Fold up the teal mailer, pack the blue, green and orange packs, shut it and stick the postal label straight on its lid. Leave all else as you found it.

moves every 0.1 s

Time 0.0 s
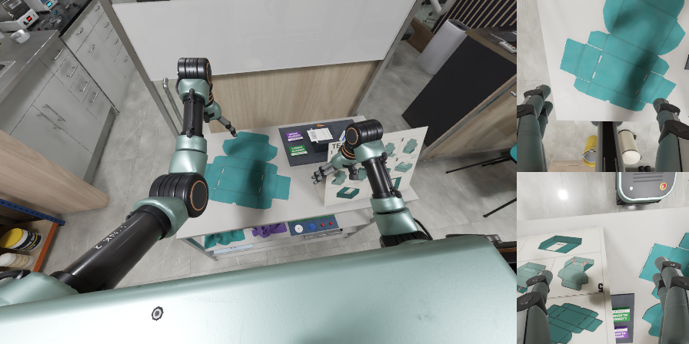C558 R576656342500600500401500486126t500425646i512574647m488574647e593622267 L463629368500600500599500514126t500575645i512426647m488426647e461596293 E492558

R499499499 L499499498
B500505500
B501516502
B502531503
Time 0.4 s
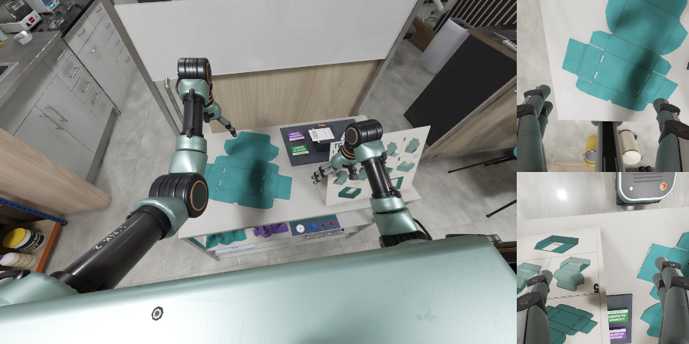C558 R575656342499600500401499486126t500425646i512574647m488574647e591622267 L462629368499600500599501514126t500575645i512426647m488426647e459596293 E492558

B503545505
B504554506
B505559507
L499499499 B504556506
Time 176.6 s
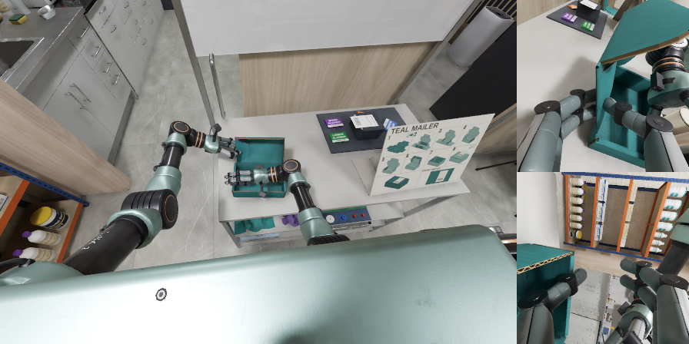C560 R478664332402520492482404479042t500471645i512530646m488530646e549628262 L484658365587549505522470407001t500508640i512491643m488488643e441609286 E493560

L505501510492496502500t500490497i500508498m500511497
L505501509492496502500t500491497
Lt500492498i500507498m500509497
Lt500495498i500505498m500507497
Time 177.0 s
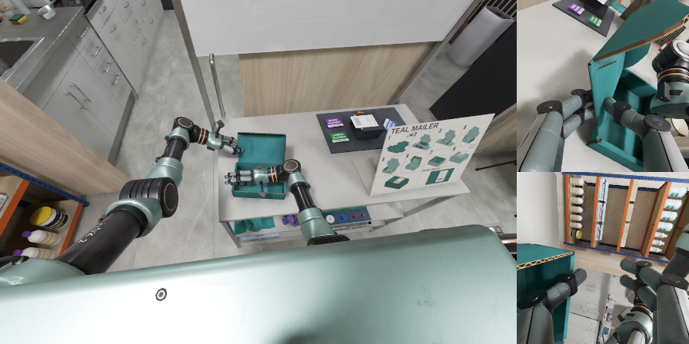C560 R478664332402520492482404479042t500471645i512530646m488530646e549628262 L486659367585552503527461412000t500507641i512491644m488489645e442604290 E493560

Lt500498500i500503499m500505499
L502499502500499500500t500496499i500505498m500506498
Lt500489495i500510496m500512495
L502499501t500486493i500512494m500514493
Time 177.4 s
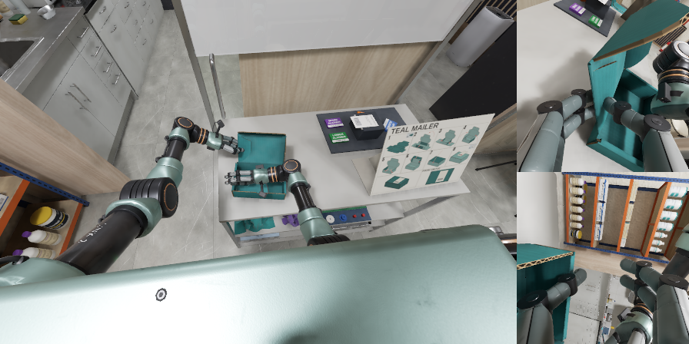C560 R478664332402520492482404479042t500470645i512530646m488530646e549628263 L486659368585552504528460412001t500508642i512491645m488489645e442604290 E493560

Lt500484492i500514494m500516493
L501499501501500500500t500487494i500512495m500514494
L500498499503501500500t500490496i500510496m500512495
L498498497504502499500t500493497i500507497m500509496
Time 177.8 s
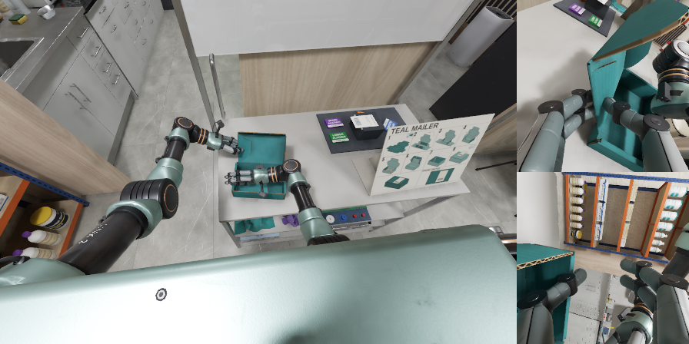C560 R478664332402520492482404479042t500471645i512530646m488530646e549628262 L485659367585552504527462412000t500507642i512491645m488489645e442605289 E493560

Rt500474500 L496498496505502499500t500497499i500502499m500503499
L495498496505502499500t500500499i500499500m500499500
L494498496505502499500t500501500i500498500m500498500
L492498495506502498500t500499499i500500499m500501499
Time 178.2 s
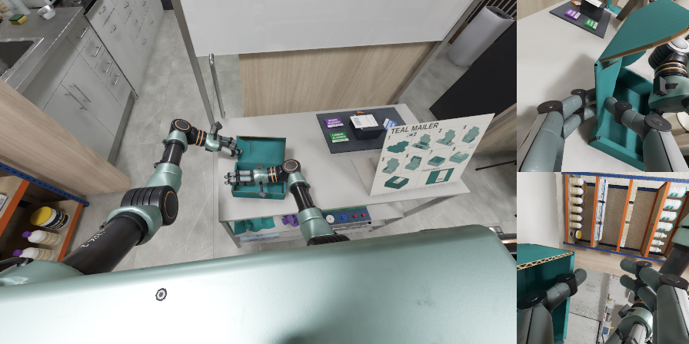C560 R477664332402520492482404479042t500470645i512530646m488530646e549628262 L484658365586550505524468408004t500510643i512490645m488487646e441608286 E493560

L487497491511503498500t500499499i500499500m500500499
L481496488514505498500t500501499i500497500m500497500
L479497490513506498500t500509501i500489501m500491501
L479498495509505498500t500510502i500492501m500494501
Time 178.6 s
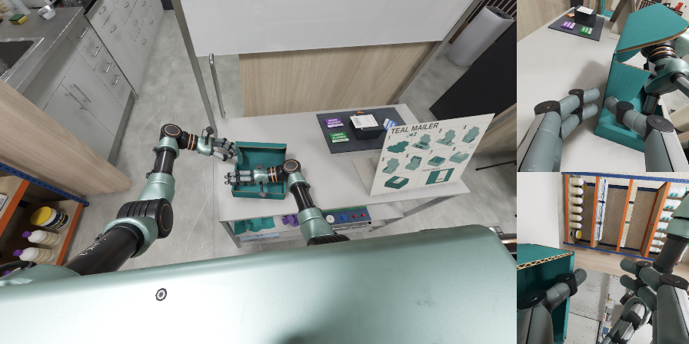C560 R478664332402520492482404479043t500470645i512530646m488530646e549628263 L477657362588547508517484403010t500513642i512486645m488484645e437613280 E493560

Rt500475500 L476500500504502499500t500510502i500492501m500493501
L474500502t500506502
L482500502500500500500t500504501
Li500498500
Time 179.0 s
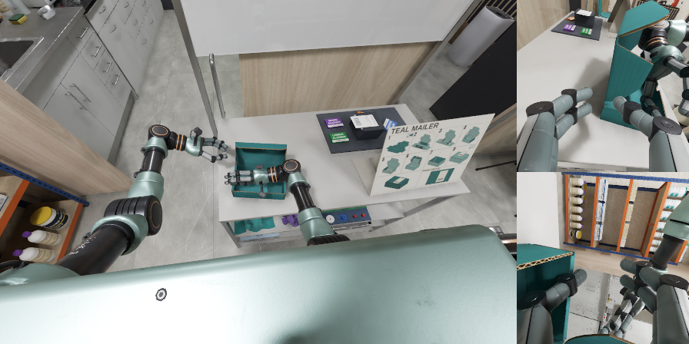C560 R478664332402520492482404479042t500471644i512530646m488530646e549628262 L468657362588546508515488402027t500522645i512479646m488478646e431611281 E493560

Rt500474501
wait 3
Lt500501500
hold
hold
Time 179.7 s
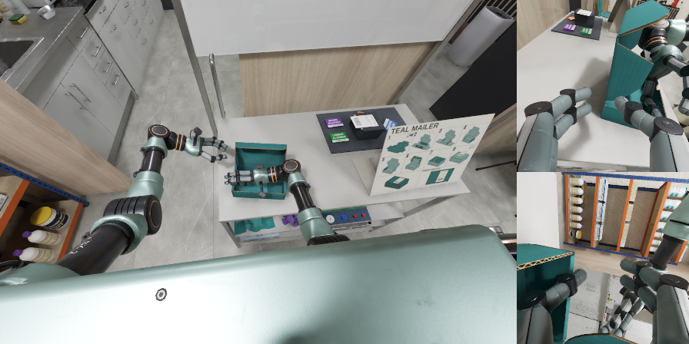C560 R478664332402520492482404479042t500471644i512530646m488530646e549628262 L468657362588546508515487402029t500524645i512477646m488478646e431611281 E493560

R502505496498502499500 L483500498t500503500i500497500m500496500
R502499496498504499500 L468502495498499500500
R502495497499505499500t500476501 L470504486492496499500
R504493497499505499500 L483506476486493498500
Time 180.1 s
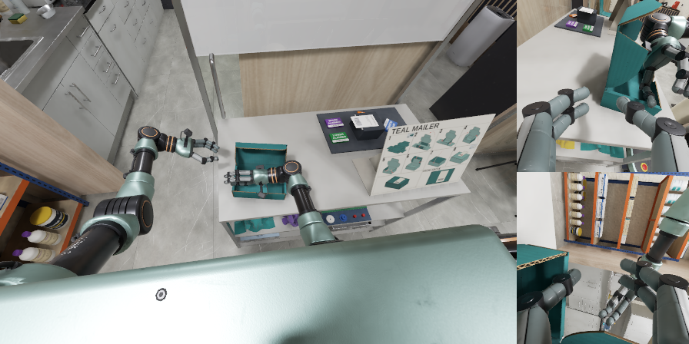C560 R478661331402521496480404481051t500461646i512530646m488530646e549628258 L458658359588546508518482403035t500527645i512475646m488474646e426611279 E493560

R513489497499504500500t500485500 L491508471484492498500
R523487497t500491500 L493508470484492498500
R536487497t500500501 L493508470484492498500
R543488497500500499500t500500499i500496500m500496500 L492509470484492497500
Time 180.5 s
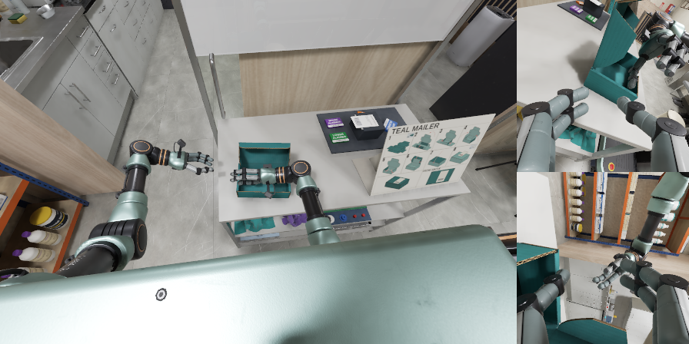C560 R487656330402521500479404483064t500449646i512530646m488530646e555630253 L454662346589545508528459413035t500527645i512474646m488474646e423618266 E493560

R540492497499501493500t500512499 L491509470484492497500
R534497497498501487500t500512499i500496500m500496500 L491508472485492498500
R528500498497501483500t500512499i500496500m500496500 L495504482491496499500
R527502499497502481500t500512500
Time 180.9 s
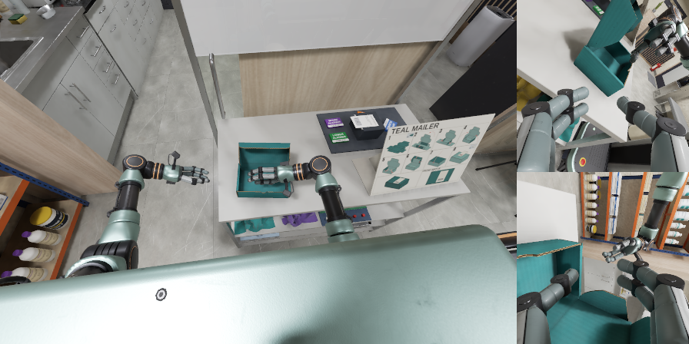C560 R502655330407537500463408485048t500461645i512526646m488525646e566630251 L451665336589544508535442426035t500527645i512474646m488474646e419622256 E493560

R527503499497502481500t500512500
R527503499497502482500t500512500 L501500500500500500500
R527503498498502481500t500502500i500497500m500497500
R525503498498502481500t500507498i500491498m500491498
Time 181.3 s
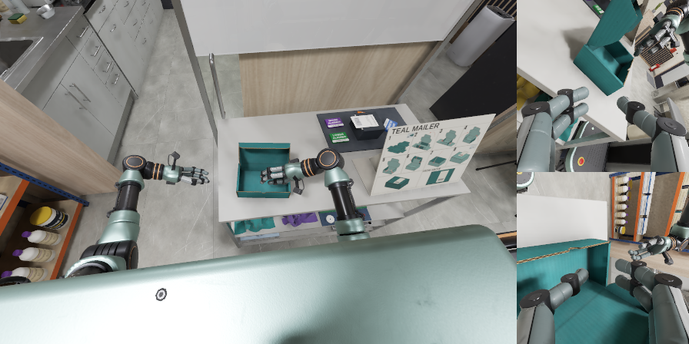C560 R512657330419559501441420490034t500473645i512524646m488523646e571630250 L451665336590544508535442427035t500527645i512474646m488474646e419622256 E493560

R524504499497502481500t500501500i500500501m500500501
R522504500497502481500t500509498i500497499m500497499
R518504501498502482500t500501501i500503501m500503501
R514504502498503481500t500502500i500499500m500499500
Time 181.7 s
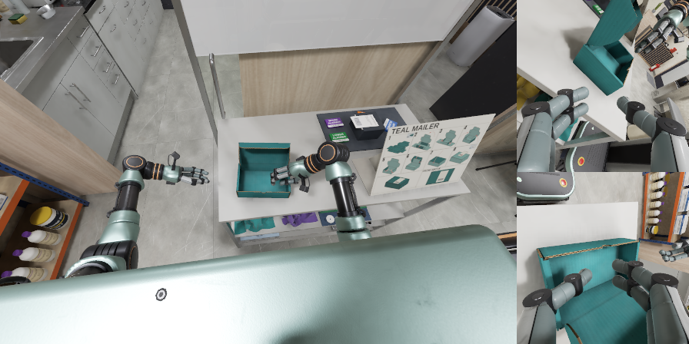C560 R524660330441581501419442495024t500478644i512520646m488519646e570630253 L451665336589544508535442427035t500527645i512474646m488474646e419622256 E493560

R512505503498504481500t500499501i500502501m500503501
R511505503498504481500
R511506503498504481500
R510505503498504482500i500501500m500501500
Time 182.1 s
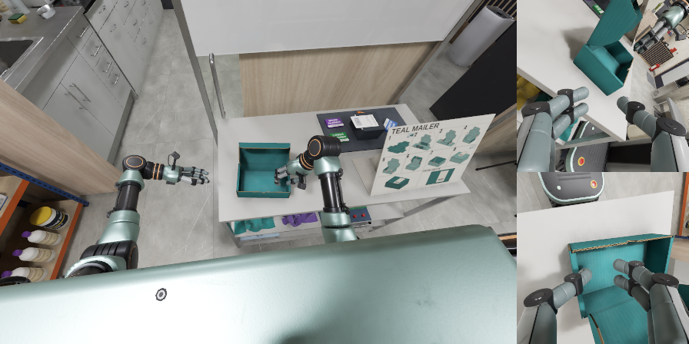C560 R529662332463593501407463501027t500477645i512521647m488521647e558630255 L451665336589544508535442427035t500527645i512474646m488474646e419622256 E493560

R507503502499502489500
R503501500500501496500
hold
R501499499
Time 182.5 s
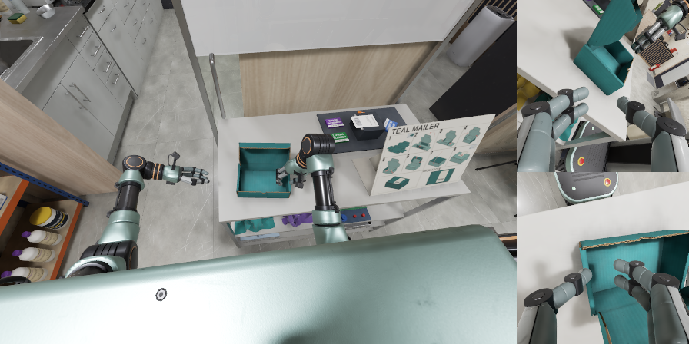C560 R531664332476597501403476505027t500477645i512522647m488522647e554629255 L451665336590544508535442427035t500527645i512474646m488474646e419622256 E493560

L501499499
hold
hold
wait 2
R509507502500498500500i500499500m500499500
